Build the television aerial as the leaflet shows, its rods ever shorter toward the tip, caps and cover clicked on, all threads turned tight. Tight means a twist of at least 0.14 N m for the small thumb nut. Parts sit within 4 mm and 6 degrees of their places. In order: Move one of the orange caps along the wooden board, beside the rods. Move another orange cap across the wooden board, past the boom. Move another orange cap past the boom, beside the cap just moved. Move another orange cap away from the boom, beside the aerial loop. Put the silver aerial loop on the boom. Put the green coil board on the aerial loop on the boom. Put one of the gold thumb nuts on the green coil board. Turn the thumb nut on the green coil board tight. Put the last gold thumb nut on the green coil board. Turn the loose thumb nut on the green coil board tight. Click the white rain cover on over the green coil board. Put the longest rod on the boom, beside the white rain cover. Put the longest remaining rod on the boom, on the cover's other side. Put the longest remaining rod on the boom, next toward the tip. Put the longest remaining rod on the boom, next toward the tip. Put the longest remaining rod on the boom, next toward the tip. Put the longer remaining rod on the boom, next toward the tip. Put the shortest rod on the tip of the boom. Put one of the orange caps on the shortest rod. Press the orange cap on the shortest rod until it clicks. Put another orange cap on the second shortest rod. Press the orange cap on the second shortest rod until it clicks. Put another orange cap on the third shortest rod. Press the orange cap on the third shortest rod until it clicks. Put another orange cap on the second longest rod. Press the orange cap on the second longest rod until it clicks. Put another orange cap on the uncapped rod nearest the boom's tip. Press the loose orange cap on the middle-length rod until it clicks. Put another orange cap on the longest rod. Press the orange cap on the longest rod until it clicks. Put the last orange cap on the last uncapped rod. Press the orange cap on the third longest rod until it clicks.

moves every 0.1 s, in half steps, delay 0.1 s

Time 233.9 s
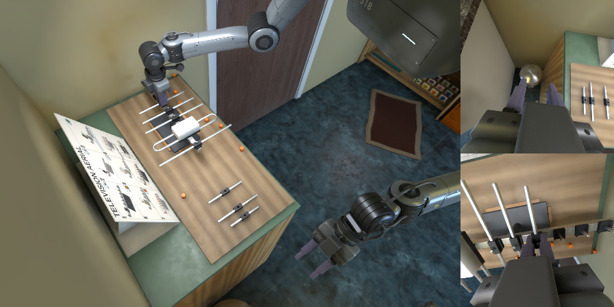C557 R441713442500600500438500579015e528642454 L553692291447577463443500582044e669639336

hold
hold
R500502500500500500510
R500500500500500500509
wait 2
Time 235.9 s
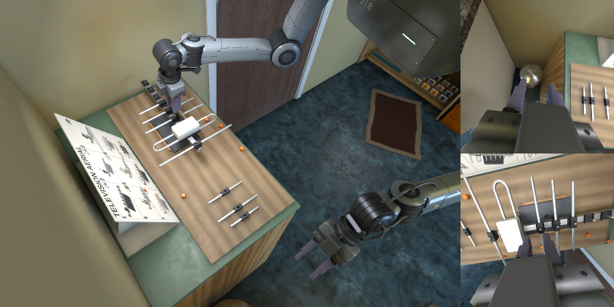C557 R460697417495600497439500579027e548649444 L553692291447577463443500582044e669639336

R567520414495500503500
R564522413498500504500
R564520413498500504500
R565520415496500505500
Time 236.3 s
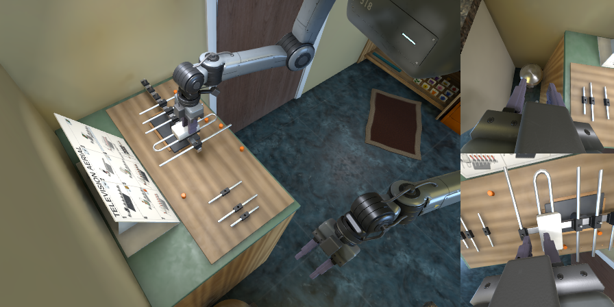C557 R474702398492600495439499579027e556651445 L553692291447577463443500582044e669639336

R567520414495500503500
R565520415495500503500
R562520414496500505500
R565520415496500505500
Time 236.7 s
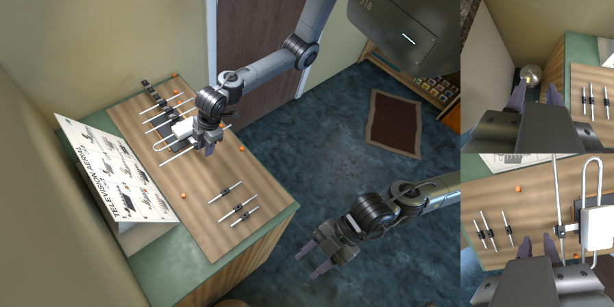C557 R489706379489599492439500579027e559652447 L553692291447577463443500582044e669639336

R565520415495500503500
R565522415495500503500
R562528414496500505500
R562536417
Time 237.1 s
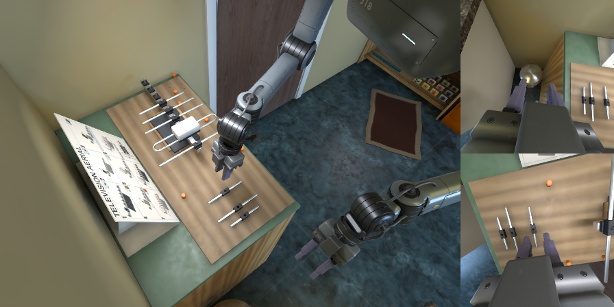C557 R503712360486598489439500579027e556651444 L553692291447577463443500582044e669639336

R555548426497498502500e482492464
R548556437495498503500
R529552463
R514540484 L500500500
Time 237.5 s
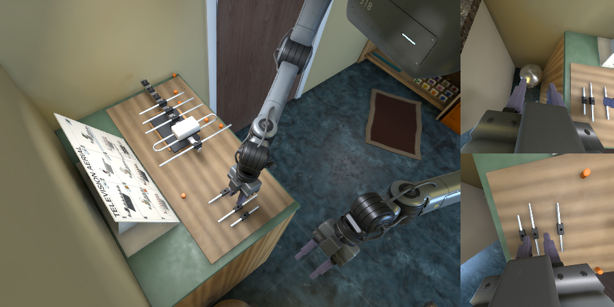C557 R513723347484598487439500579027e553649437 L554692291447577463443500582044e669639336

R502522496
R500506500500500500500
hold
R500500500
